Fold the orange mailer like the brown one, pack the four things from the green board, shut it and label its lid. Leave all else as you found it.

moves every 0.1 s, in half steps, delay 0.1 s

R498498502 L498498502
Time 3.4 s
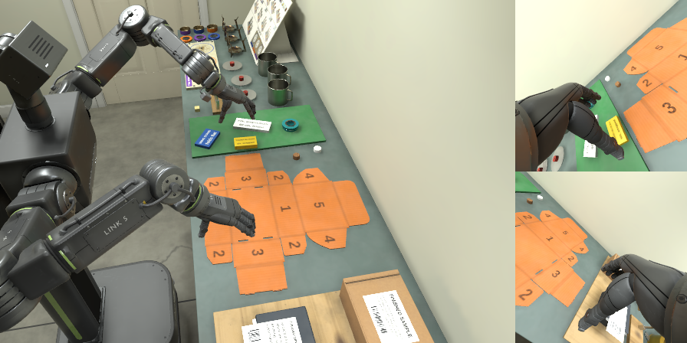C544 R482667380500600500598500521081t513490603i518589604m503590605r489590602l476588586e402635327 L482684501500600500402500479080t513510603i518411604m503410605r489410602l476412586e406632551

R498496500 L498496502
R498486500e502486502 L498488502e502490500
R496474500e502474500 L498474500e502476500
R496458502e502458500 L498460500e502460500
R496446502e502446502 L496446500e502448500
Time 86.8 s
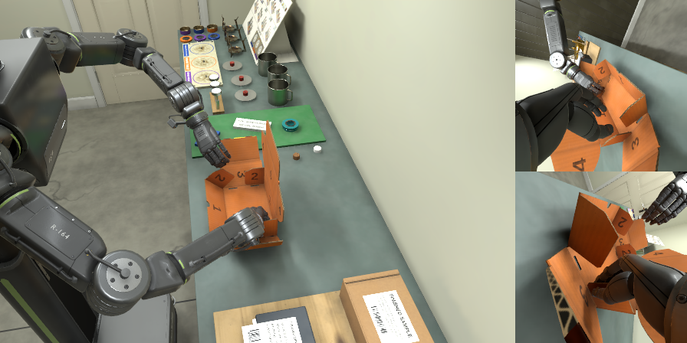C544 R499717417542590514468500595000t514535604i519545605m504544605r490542602l478542591e438655342 L471694464550586508484500599024t513479605i517442606m503443605r490442602l477440592e399645540

hold
L498526498502500496500t500499500i500502500m500501500r500502500l500501500
L498552498502500490500m499500500l500502500
L498570498503500488500t500494499i500504499m500501500
Rm500496498r500496498l499500500 L498570500503500486500t500498500i500501500m500501500
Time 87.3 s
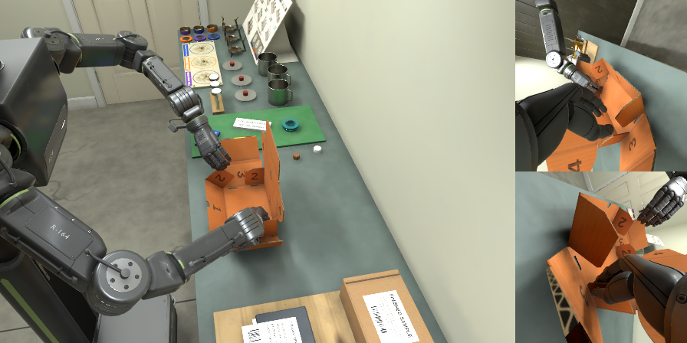C544 R499717417542590514468500595000t514535604i519545605m504544605r490542602l478542591e438655342 L471698464552585508483500599022t513478605i517444606m503443605r490443602l477441592e399646539

L496550500
hold
Lt500501500
Lt500498500i500504500m500503500r500503500l500503500
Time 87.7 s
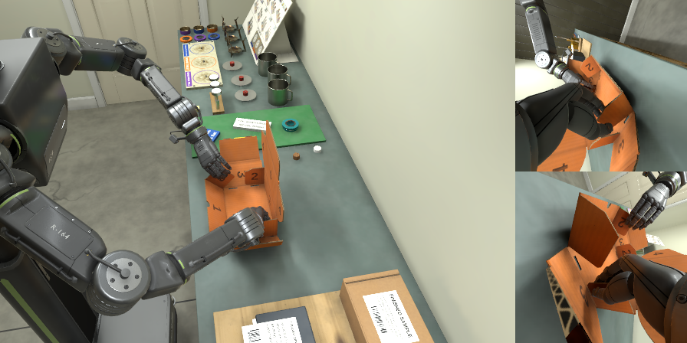C544 R499717417542590514468500595000t514535604i519545605m503544605r489542602l477542591e438655342 L471706464556582510484500599019t513476605i517444606m503444605r490444602l477442592e397651538

Lt500495500i500506500m500505500r500505500l500505500
Li500507500m500505500r500505500l500505500
Lt500495500i500507500m500505500r500505500l500505500
Lt500495500i500507499m500505500r500505500l500505500
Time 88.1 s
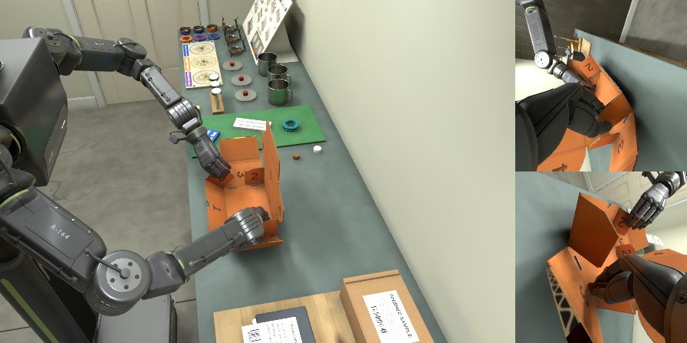C544 R499717417542590514468500595000t514535604i519545605m503544605r489542602l477542591e438655342 L471706464556582510484500599010t513472605i517450606m503449605r490448602l477447592e396651538

Rr501495497 Lt500495500i500507499m500505500r500505500l500505500
Lt500495500m500505500r500505500l500505500
Lt500500499i500501500m500505500r500505500l500505500
Lt500494497i500504498m500501499r500507500l500507500
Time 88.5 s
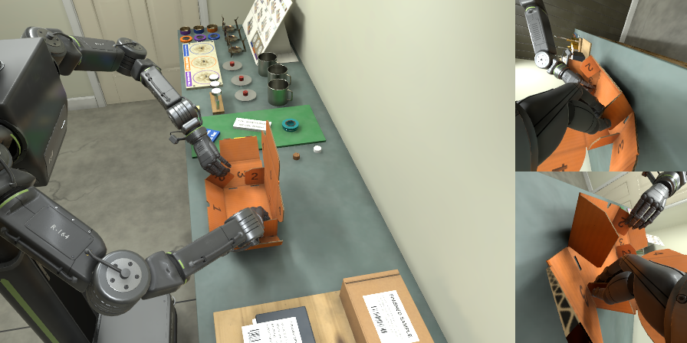C544 R499717417542590514468500595000t514535604i519545605m503544605r489542601l477542591e438655342 L471706464556582510484500599001t513469605i518455606m503455605r490454602l476453592e396651538

Lt501484494i499509496m500502498
Lt503475489i499514494m501504497l501503500
Lt503475488i499515493m501505497
L500500498t503477489i498517492
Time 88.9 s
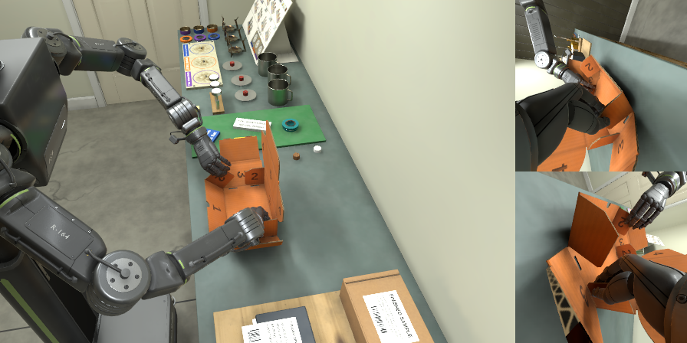C544 R499717417542590514468500595000t514535604i519545605m503544605r489542601l477542591e438655342 L471706464557582510484500599000t514466604i520455606m504456605r490460602l477459592e396651538

L502508496m500506497
L506512494i500517492
L514516495
L524520501500500504500
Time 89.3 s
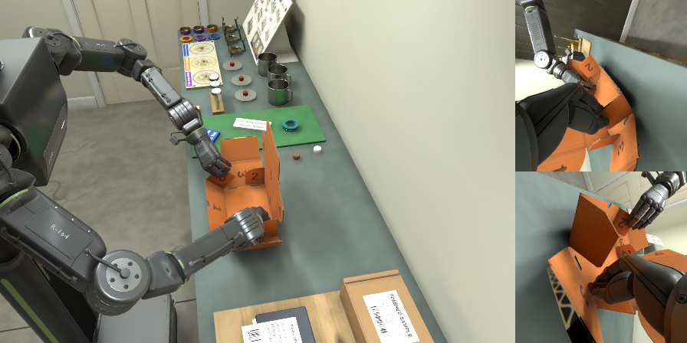C544 R499717417542590514468501595000t513535604i519545605m503544605r489542601l477542591e438655342 L471706464557582509484500599000t512466604i517456605m504455604r490461602l477459592e397652537

L534524504
L540528508500500506500
L540532508498500506500
L537534510498500506500t507478490i498515493m500508496
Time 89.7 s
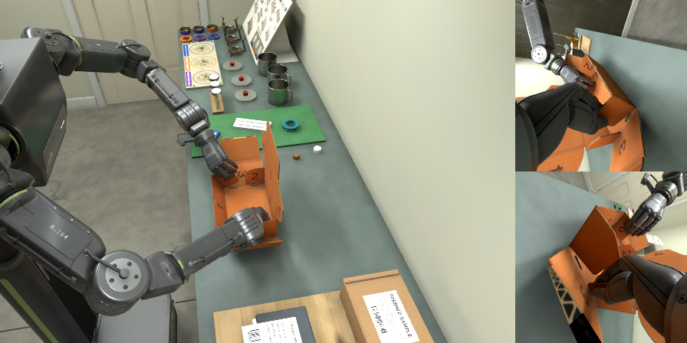C544 R499717417542590514468500595000t513535604i519545605m503544605r489542601l477542591e438655342 L477708464556583509484500599000t510465603i518456605m504455605r490461602l477459592e400652535

L530532509500500506500
L522526507
Rt503522489r501496498 L512520503502500504500
Lt507477489r500501499
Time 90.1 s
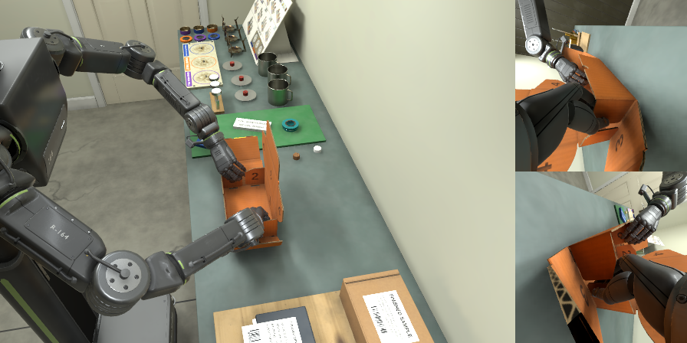C544 R499717417542590514468500595000t513535604i519545605m503544605r489542601l477542591e438655342 L482712465553584508484501599000t511466604i520457605m503455605r490460603l477459592e405651533

hold
L500508502
hold
hold
R496506500495504488500t503520490 Lt507477489i496516493
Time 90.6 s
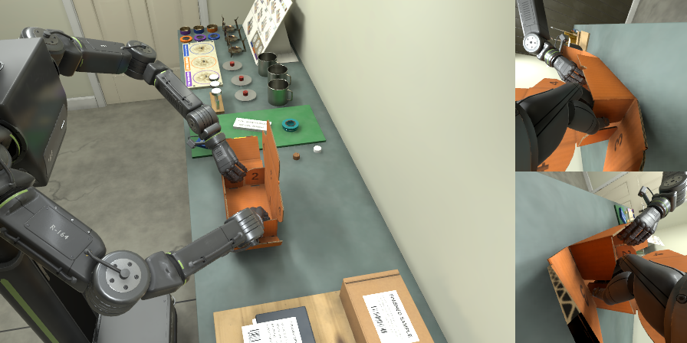C544 R499717417542590514468500595000t513535604i519545605m503544605r490542601l477542591e438655342 L482712465552585508484500599000t511466604i520457605m503455605r489460602l477459592e406651532

R496508500491508476500t503519492i497485493
R494510500488510464500t503518492i497486493m500496499
R494510502486510461500m500497499r501497498
R494512504486510459500
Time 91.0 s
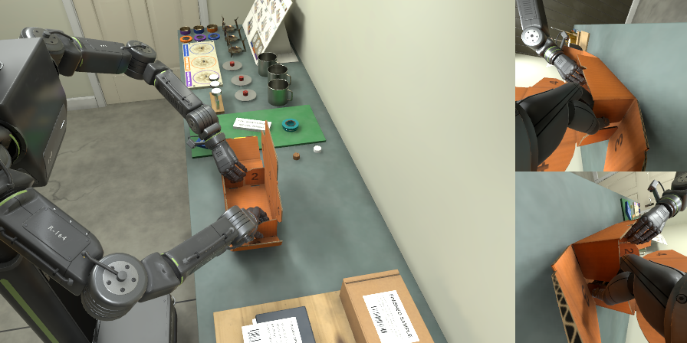C544 R499717417553584508472508596000t513534604i518545605m503544605r490542602l477542591e437655340 L482712465552585509484500599000t511466604i519457606m503455605r489460602l477459592e406651532

R496510506486510457500t503518493i500490496m501496498 L498506502500500500500
R496510506486510457500t504517493i502492497r500498499 Lt508477489i497516492r501502499
R498510504488508459500
R498510502491506468500
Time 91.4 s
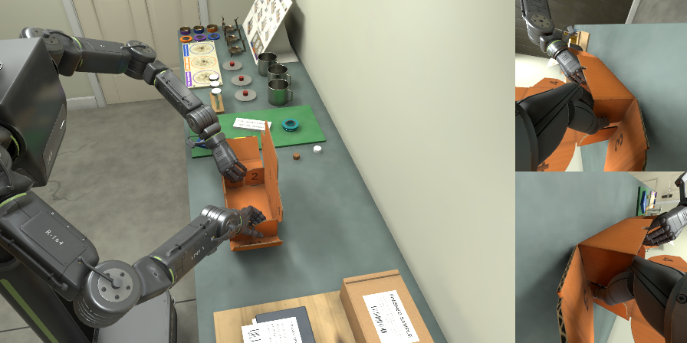C544 R498718417570571499480521596000t512534604i516545605m504544606r490542601l477542591e434657338 L482712465552585508484500599000t512466604i519457606m503455605r489460602l477459592e406651532

Ri500489496m500497499
R500510498497502488500
Rr500501501 Lt508477489i497517491m501508495
hold
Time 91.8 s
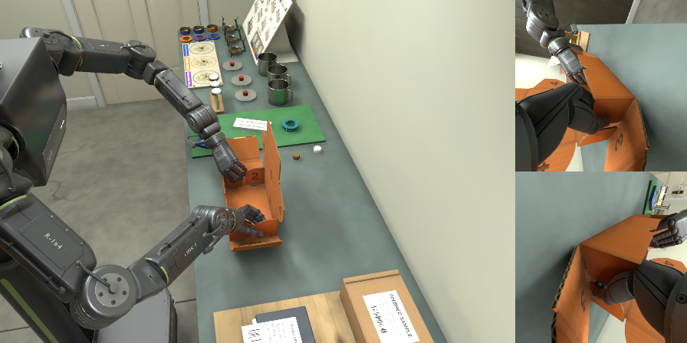C544 R498717418576565495484526595000t513534604i517545605m504544606r490541601l477542591e431661339 L482712465552585508484501599000t512466604i519457606m503456605r490460602l477459592e406651532

hold
Lt507482493i499512495m502505497
L500506500t502494498i500504499m501502499r500501500
L500504500t500501500i501500500m500499500r500499500l500499500
Lt500501500i500499500m499499500l500498500
L500502500t500502500i500498500m499498500r500497500l500497500
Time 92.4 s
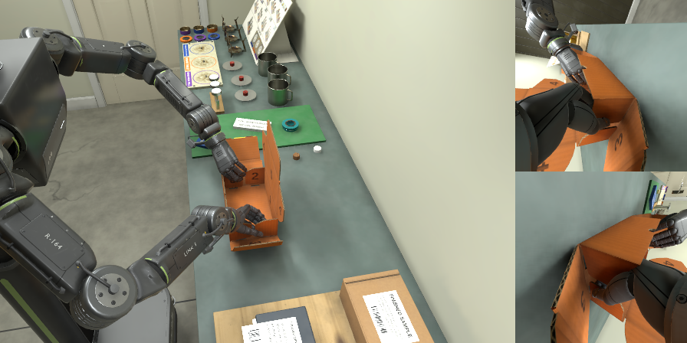C544 R498717418576565495484525595000t513534604i517545605m504544606r490542602l477542591e431661339 L482712465552585508484500599000t512467604i518456606m503455605r490460603l477459592e406651532

Lt500502500i500498500m499497500r500497500l500497500
L500498498t500505500i500491500m500494500r500495499l500493500
Lt501506500i500492499m501493500r500492500l500491500
Lr500493499
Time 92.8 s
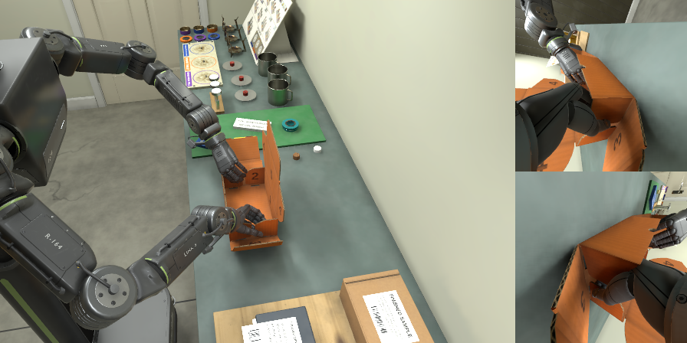C544 R498717418576564495484526595000t513534604i517545605m504544606r490542602l477542591e431662339 L482713465552585508484500599006t512470604i518452606m502452605r490456602l477455592e406651532

Rt502517493m500497498r500499500 Lm501497501r500492500l500494500
Ll500496500
hold
L498494500t500501500i500499500m500499500r500497500l500497500
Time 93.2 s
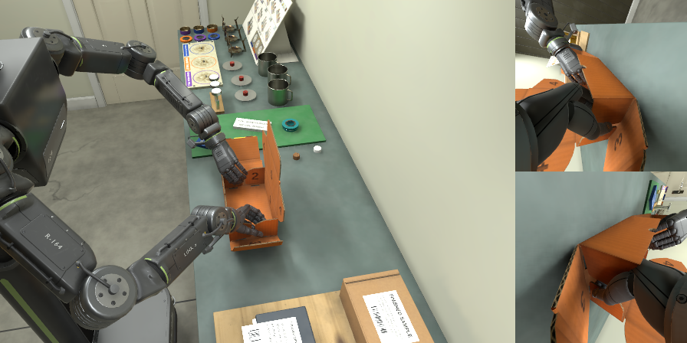C544 R498717418576564495484526595000t513534604i517545605m504544606r490541602l477542591e431662339 L482713465552585508484500599016t513475604i518446605m503446605r490447602l477446592e406651532

L498460500r500498500
L500424504498500502500t500502501i499498501m500498500r500498500l500498500
L505396522492498506500t500502500
L510386546485496515500i500499500r500499500l500499500
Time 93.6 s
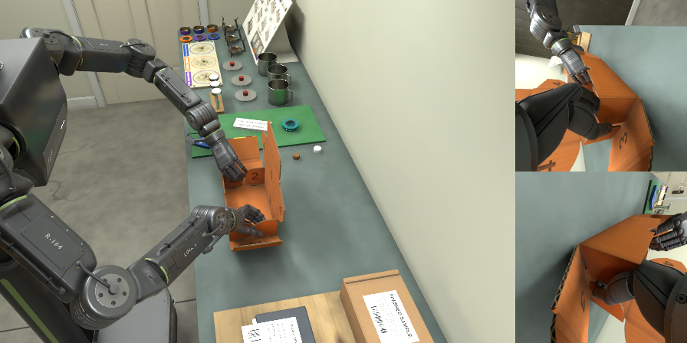C544 R498717418576564495484526595000t513534604i517545605m504544606r490541602l477542591e431662339 L482708466552585508484500599018t513476604i518445605m503445605r490444602l477443592e405649533

L515394575477492523500m500499500l500499500
L520406597469490529500t500501500i500499500m500499500r500499500l500498500
L517426617464488534500l500499500
L512448630462486534500t500501500m500499500r500499500l500499500
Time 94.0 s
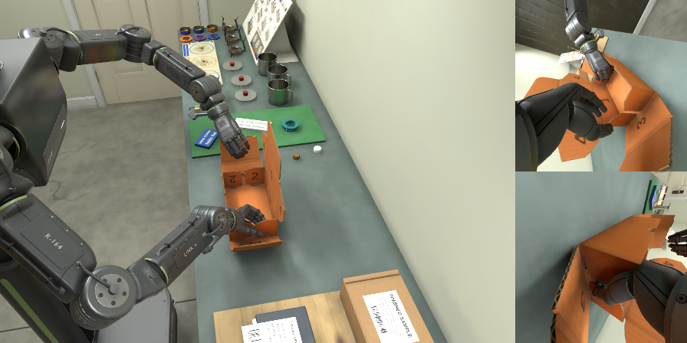C544 R498717418576564495484526595000t513534604i517545605m504544606r490541602l477542591e431662339 L484692475543590502480508598021t513477604i518444605m503444605r490443602l477442592e403640539

L500474640459484532500t500501500
L494498640463484528500r500499500l500499500e467502516
Rt501516493r500499500 L489532619469484523500
L492562586479488517500
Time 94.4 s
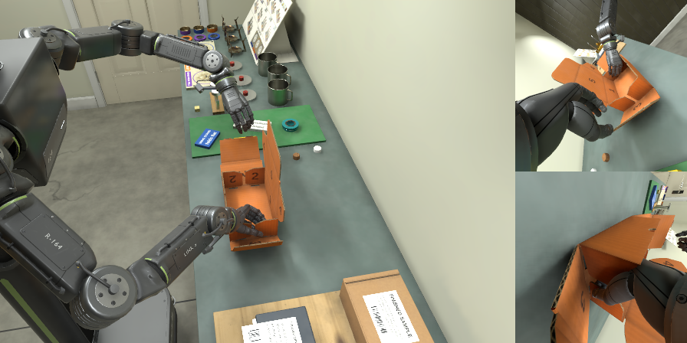C544 R498717418576564495484526595000t513534604i517545605m504544606r490541602l477542591e431662339 L484686495528595485470523592023t512478604i517443606m503443605r490442602l477441592e397638543

R502512494 L494592548486492511500
L499610516t500503500i500498500m500498500r500498500l500498500
L501612486
L506600466t500502500i500498500
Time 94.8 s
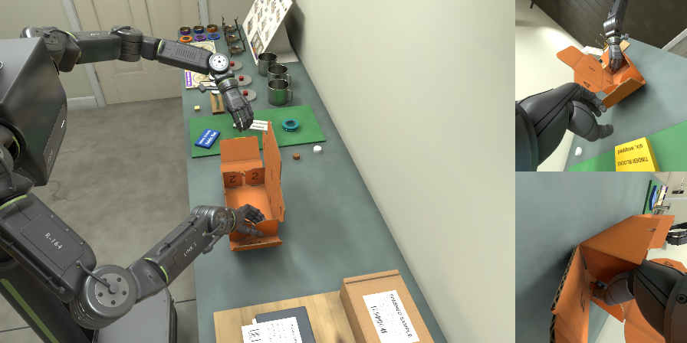C544 R498717418576564495484526595000t513533604i517545605m504544605r490541602l477542591e431662339 L483698506521595477463530588024t512479604i517443606m503442605r490442602l477440592e397644541

L504570466
hold
hold
hold
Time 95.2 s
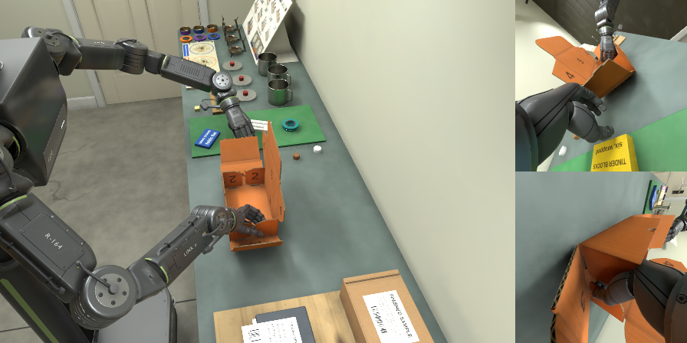C544 R498717418576564495484526595000t513533604i517545605m504544605r490541602l477542591e431662339 L484711502521595477463530588027t512481604i517441606m503441606r490440602l477439592e399650537

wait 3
Rr500498499
L502498496
hold
hold
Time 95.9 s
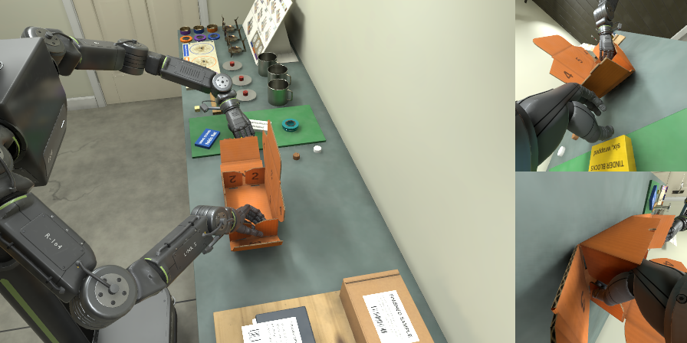C544 R498717418576564495485526595000t513533604i517545605m504544605r490540602l477542591e431662339 L484711502521595477463530588027t512481604i517441606m503441606r490440602l477439592e399651536

hold
hold
L503490482502500496500t500503500i500497500m500497500r500497500l500497500e502490504
L504480464502500494500t500502500i500498500r500498500l500498500
L508470450502502490500t500505500i500495500m500495500r500495500l500495500
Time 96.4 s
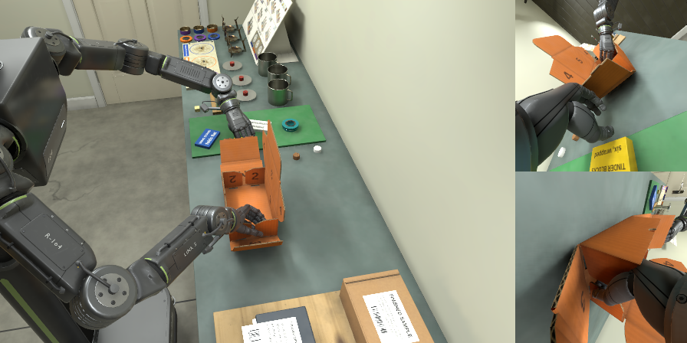C544 R498717418576564495484526595000t513533604i517545605m504544605r490540602l477542591e431661339 L484711501522595477463530588030t512482604i517439606m503439606r490439602l477437592e400650536

L507466442499502488500t500502500i500498500m500498500r500498500l500498500
L507462438497506482500t500504500i500496500m500496500r500496500l500496500
L505460436497508478500t500502500i500498500m500498500r500499500l500498500
L503458436495512476500t501504500i500496499m500496499r500496500l500496500
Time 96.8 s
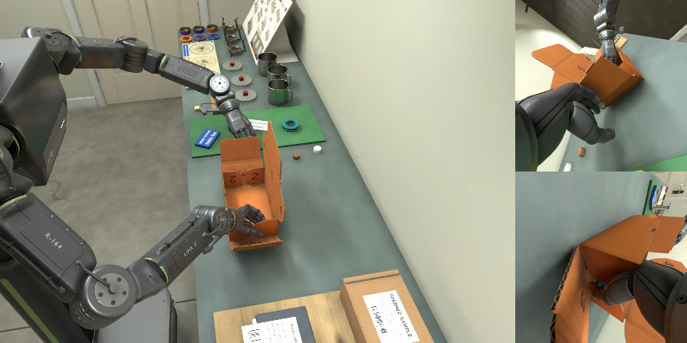C544 R498717418576564495484526595000t512533604i517545605m504544605r490540602l477542591e431661339 L485706492528593477467532589037t512486604i518435606m503435606r489435602l477433592e399649537

L503460434495512476500
L503466432495514480500i500498500m501497500r500498500
L505472428493514484500t500501500e515508487
L505478426493516488500
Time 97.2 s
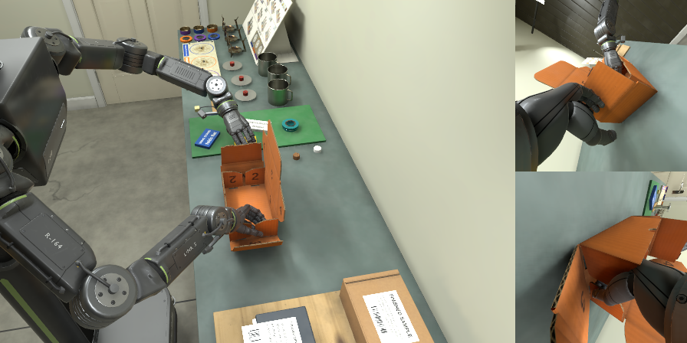C544 R498717418576564495484526595000t512533604i517545605m504544605r490540602l477542591e431661339 L486700482538588472476538590043t513489604i518432605m503433605r489432602l476430592e399650537

L507484424492514490500
L509498424494510492500
L511512425m499500500
L509532436504502498500
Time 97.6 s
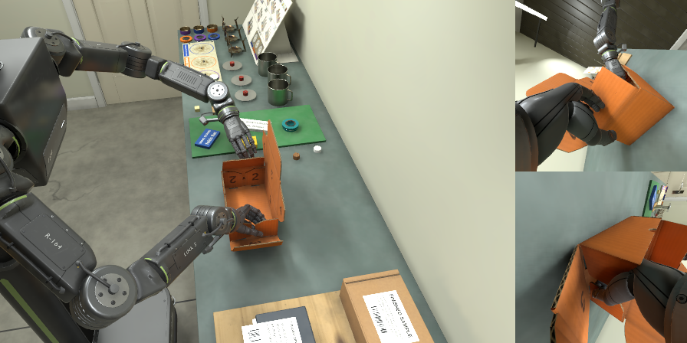C544 R498717418576564495484526595000t512533604i517545605m504544605r490540601l477542591e431662339 L487698471540585466485542589043t513489604i517434605m504432605r489432602l476430592e402652534

L508548448514502501500t500498500i500499500m500502500r500502500l500502500
L504550462528502505500t500495500i500501500m500501500
L503546476540500506500t500489499i500505499m500503499r500504500l500504500e547462488
L501538488544500506500t501479496i500512498m500506499e548448494
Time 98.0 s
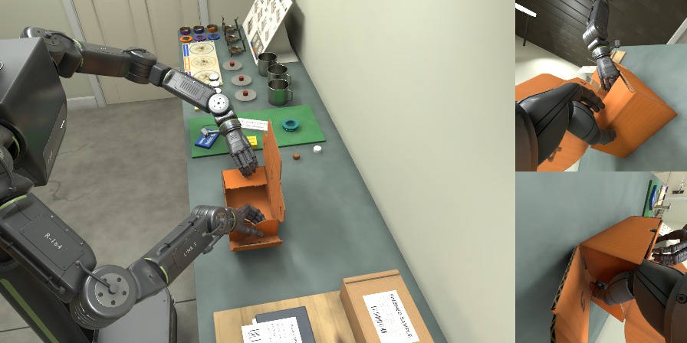C544 R498717418576564495484526595000t512533604i517545605m504544605r490540601l477542591e431662339 L489704463539588473486535593040t513487604i517435605m503433605r489434602l476432592e407654529

L500532496542500506500t502477495i500512498m500506499r500505500l500505500
L500528498536500506500
L500526498530500505500t505480495i500511498m500504499r500505500l500505500
L500524498524500505500t506481494i500512497m500505499r500505500l501505500
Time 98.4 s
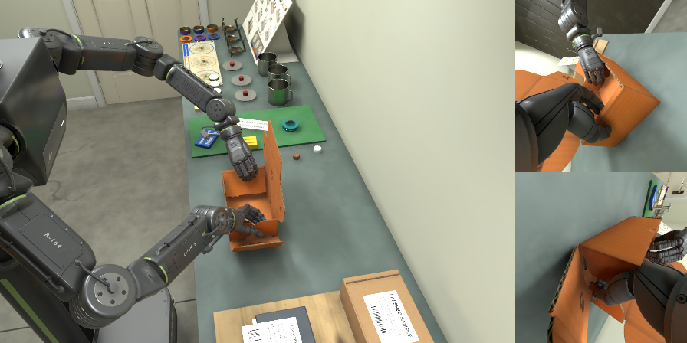C544 R498717418577564495485526595000t512533604i517545605m504543605r490540601l477542591e431662339 L488709464536593493484514598025t510478603i517442604m503439604r490439602l476437592e413646529

L500522498518500503500t506480494i500511497m500505499r500505500l501505500
L500520500514500503500t506479494i500511498m500504500r500504500l500504500
L498518500512500503500t506479493i500510497m500504499r500503500l500503500
Lt506478492i500511497m500504499r500503500l500503500
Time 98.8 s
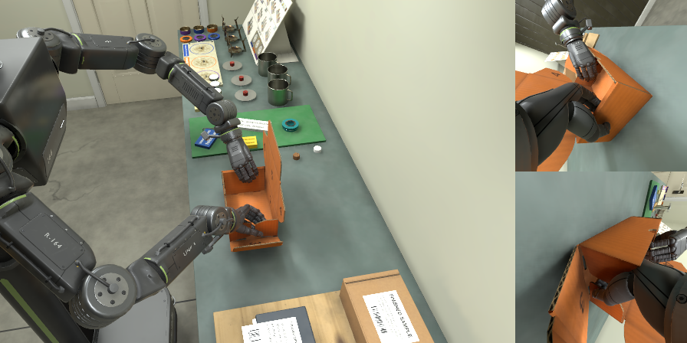C544 R498717418577564495485526595000t512533604i517545605m504543605r490540601l477542591e431662339 L488711465535594502484504599015t511473602i517447604m503444603r490444602l477443592e416644527

Lt506477491i500514496m500504499r500503500l500503500
Lt506476491i500515496m500504500
Lt506478492i499514496m500503500
L500516498502502502500t504481493i499511497m500502500r500501500
Lt503486496i500508498m501500500
Lt503491498i501506499m500499501
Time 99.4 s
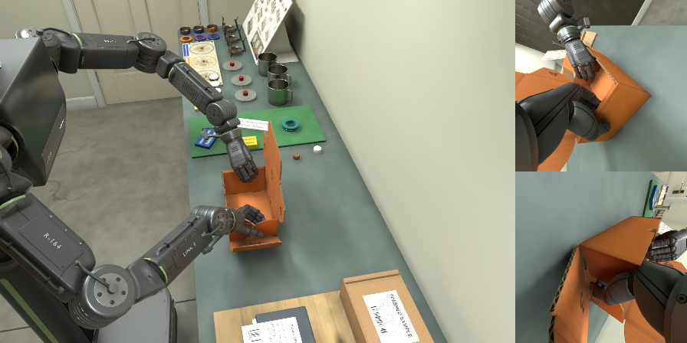C544 R498717418577564495485526595000t512533604i517545605m504543605r490540601l477542591e431662339 L488711465535594505484501599013t511473603i517446604m503447604r490448602l477446592e417643527

L500516498t503494499i500504500m500498501
L500516498500500500500t503492498i500505499
L498514500496498492500t504483494i500510497m500502499
Rt501516494m500498499 L498514504489498484500t504476490i500514495m500504498
